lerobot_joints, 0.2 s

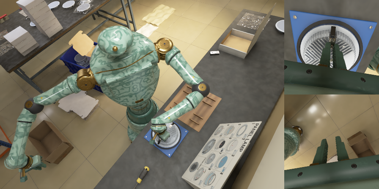R joints 22 89 -36 61 124 -85 168, 313 -716 97, 0 0 -100, 11 -99 0, 20. L joints 80 19 -96 100 102 -97 -135, 420 39 60, 1 -1 -100, -92 -40 -1, 8. Torso joints 348. Base. Camera 758 -32 1087, -56 6 -83, 34 93 -17
{"right_j1.pos": 21.7, "right_j2.pos": 89.3, "right_j3.pos": -36.2, "right_j4.pos": 61.5, "right_j5.pos": 123.8, "right_j6.pos": -84.6, "right_j7.pos": 168.3, "right_grip.pos": 18, "left_j1.pos": 80.0, "left_j2.pos": 19.5, "left_j3.pos": -95.9, "left_j4.pos": 99.5, "left_j5.pos": 101.6, "left_j6.pos": -97.2, "left_j7.pos": -134.7, "left_grip.pos": 7, "t1.pos": 347.8, "forward.pos": 0.0, "left.pos": 0.0, "turn_left.pos": 0.0}

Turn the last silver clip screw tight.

{"right_j1.pos": 21.6, "right_j2.pos": 89.5, "right_j3.pos": -36.3, "right_j4.pos": 61.7, "right_j5.pos": 124.0, "right_j6.pos": -84.3, "right_j7.pos": 168.3, "right_grip.pos": 18, "left_j1.pos": 78.7, "left_j2.pos": 19.6, "left_j3.pos": -94.4, "left_j4.pos": 99.8, "left_j5.pos": 101.5, "left_j6.pos": -99.3, "left_j7.pos": -157.5, "left_grip.pos": 4, "t1.pos": 347.8, "forward.pos": 0.0, "left.pos": -0.1, "turn_left.pos": 0.0}
